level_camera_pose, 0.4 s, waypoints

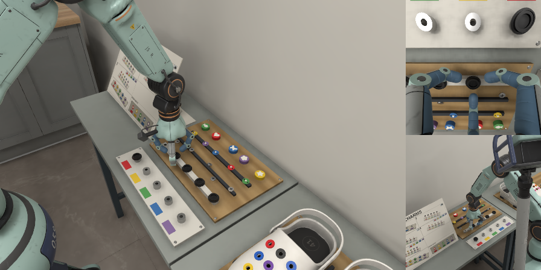R -101 617 670, 0 100 0, -8 0 100, 45, tips 0 -31 133, 26 15 133, -27 16 133. Base. Camera 640, -1 63 78, 100 2 0
R475654418500600500492500600045t500500500i500500500m500500500 B500500500

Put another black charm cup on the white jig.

R475657418500600500492500600045
